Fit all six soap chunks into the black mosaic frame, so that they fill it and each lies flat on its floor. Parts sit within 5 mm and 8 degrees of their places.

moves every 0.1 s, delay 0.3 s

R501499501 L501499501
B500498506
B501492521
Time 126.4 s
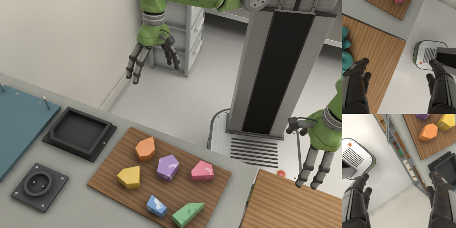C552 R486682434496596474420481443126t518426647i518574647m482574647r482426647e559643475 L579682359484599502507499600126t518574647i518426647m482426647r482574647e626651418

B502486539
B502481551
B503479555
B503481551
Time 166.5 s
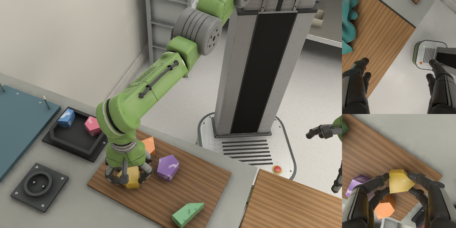C552 R472703359500600500400500494037t518474646i518526646m482528647r482472647e516637422 L595682356484599499485499599126t518574647i518426647m482426647r482574647e628651424

R488472519489489511500t500511497i500484495m500482495r500517495
R478478531488481515500t500513496i500483494m500480494r500519494
R468484541490475519500
R462492546496472521500
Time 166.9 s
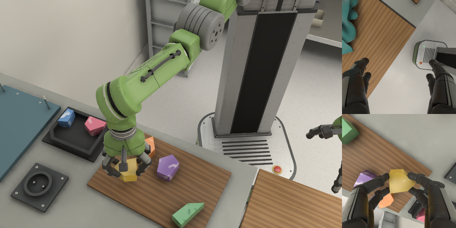C552 R470692360495600494401494491036t518474646i518526646m482528647r482472646e519636427 L595683356484599499485499599126t518574647i518426647m482426647r482574647e628651424

R459498548503471519500i500483495
R458503548511470513500
R457507547518470506500
R458511544521471497500
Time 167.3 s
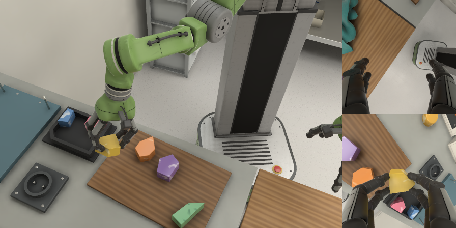C552 R457685376475594475415467460036t518474646i518526646m482528647r482472646e526645444 L595682356484599499485499599126t518574647i518426647m482426647r482574647e628651424

R461512541520473489500
R470512532516479486500
R481510521512486486500
R491507511507493490500
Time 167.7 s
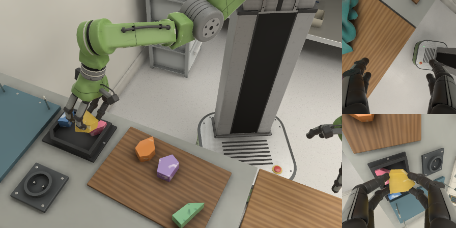C552 R437689398480597487449478417036t518474646i518526646m482528647r482472646e512643444 L595682356484599499485499599126t518574647i518426647m482426647r482574647e628651424

R498504505503497495500
R502502502
R502500501e499506498 Le499498499
hold
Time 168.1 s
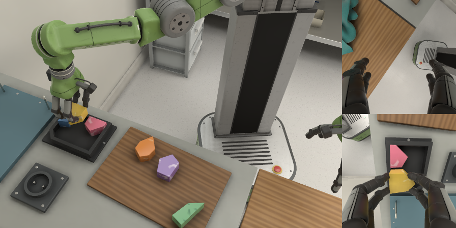C552 R429694406499600499463499407036t518474646i518526646m482528647r482472646e500637441 L594682356484599499485499599126t518574647i518426647m482426647r482574647e628651424

hold
hold
hold
hold
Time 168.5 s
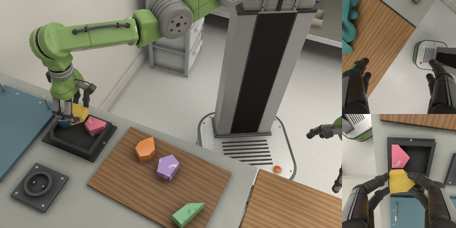C552 R430695406500600500464500407036t518474646i518526646m482528647r482472646e499638440 L595682356484599499485499599126t518574647i518426647m482426647r482574647e628650424

hold
hold
R501500501500501500500
R500502501
R500503501
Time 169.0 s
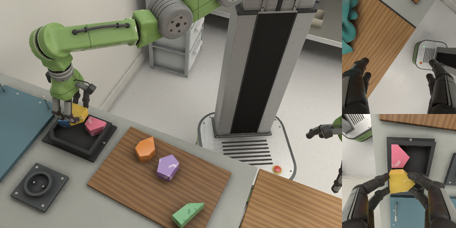C552 R430695406500600500464500407036t518474646i518526646m482528647r482472646e499638440 L595682356484599499485499599126t518574647i518426647m482426647r482574647e628650424

R500504501
R501505500
R501505499
R501504500
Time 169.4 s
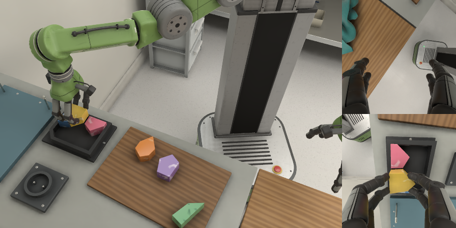C552 R429697406500600500463500407036t518474646i518526646m482528647r482472646e499638440 L595682356484599499485499599126t518574647i518426647m482426647r482574647e628650424

R501504502
R502505503
R502503502
R501501502
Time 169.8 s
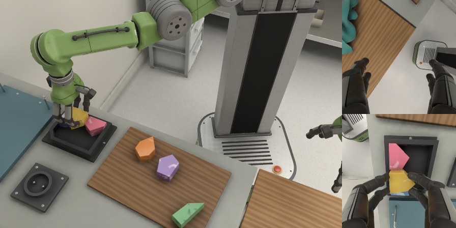C552 R429699406500600500463500407036t518474646i518526646m482528647r482472646e499639440 L595682356484599499485499599126t518574647i518426647m482426647r482574647e628650424

hold
hold
hold
R501499501t500506499i500491498m500490498r500510498
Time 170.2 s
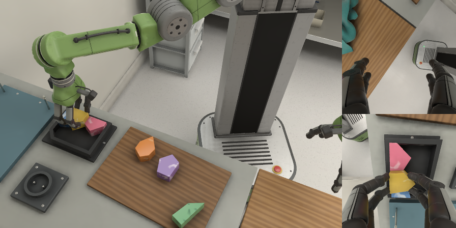C552 R430701406500600500463500407036t518474646i518526646m482528647r482472646e499640440 L595682356484599499485499599126t518574647i518426647m482426647r482574647e628650424

Rt500501500i500499500m500499500r500501500
R501499501t500499500i500501500m500501500r500499500
Rt500499500i500501500m500501500r500499500
Rt500498500i500502500m500502500r500498500
R502498500t500497500i500502500m500502500r500498500
R505495499498499503500t500494500i500506500m500505500r500495500
R509492495496498507500i500505500m500503500r500496500
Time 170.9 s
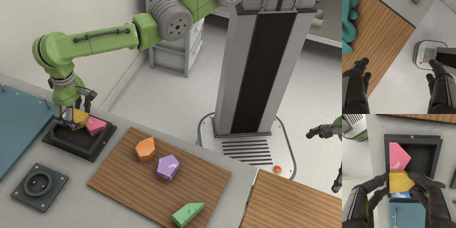C552 R429701406500600500463500407040t518472647i518528646m482530647r482470647e499640440 L595682356484599499485499599126t518574647i518426647m482426647r482574647e628650424

R520487485494494512500
R531483475492489515500r500499500
R543481465491484516500
R549481458490481515500
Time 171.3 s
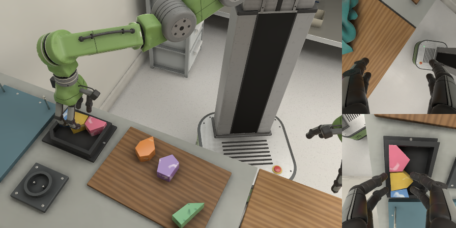C552 R431699405495600497464496407050t518467647i518533646m482534647r482466647e503642441 L594682356484599499485499599126t518574647i518426647m482426647r482574647e628650424

R551486455492480512500
R551491454494480508500
R551495453497480504500
R551498453499479502500
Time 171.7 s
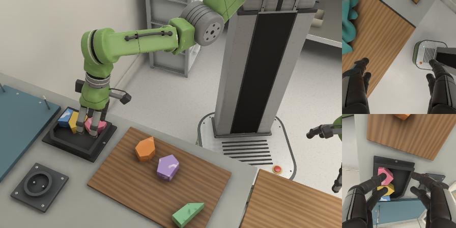C552 R447691390474595481488478403052t518466647i518534646m482534647r482466647e523650446 L595682356484599499485499599126t518574647i518426647m482426647r482574647e628650424

R551499452500479500500
R552500452502480499500
R552502452507480497500
R551505452511479495500
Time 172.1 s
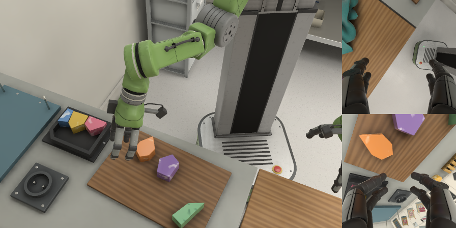C552 R471689366475591468523474406052t518466647i518534646m482534647r482466647e532652444 L594682356484599499485499599126t518574647i518426647m482426647r482574647e628650424

R548508454515480494500
R544510457518482494500
R534510467517487494500
R523509479515491495500
